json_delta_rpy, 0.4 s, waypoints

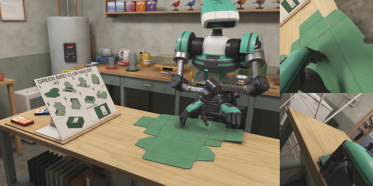R 478 249 13, 25 26 -93, 65 67 36, 0, tips 21 43 81, 19 38 121, 6 44 74, -10 40 66, -22 38 60. L 553 59 26, -2 15 -99, -23 96 15, 96, tips 15 12 123, 21 -106 124, 4 -107 125, -13 -107 122, -28 -104 102. Base. Camera 1692 423 522, -82 -50 -28, -52 86 0

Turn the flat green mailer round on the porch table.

{"right": {"position": {"x": 19.6, "y": 1.9, "z": -2.8}, "rotation": {"roll": 0.1, "pitch": 0.0, "yaw": -0.1}, "thumb": {"thumb_x": 0.0, "thumb_y": 0.7, "thumb_z": -0.1}, "index": {"index_x": -2.4, "index_y": 14.6, "index_z": 5.4}, "middle": {"middle_x": -0.3, "middle_y": -0.7, "middle_z": -0.3}, "ring": {"ring_x": 0.0, "ring_y": 0.0, "ring_z": -0.1}, "little": {"little_x": -0.4, "little_y": 0.1, "little_z": 0.4}}, "left": {"position": {"x": 1.7, "y": 0.7, "z": -2.1}, "rotation": {"roll": 0.4, "pitch": 0.6, "yaw": -0.1}, "thumb": {"thumb_x": 0.0, "thumb_y": -0.1, "thumb_z": 0.0}, "middle": {"middle_x": 0.4, "middle_y": 0.5, "middle_z": 0.2}}, "base": {"forward": 0.6, "left": 0.1, "turn_left": 0.0}}
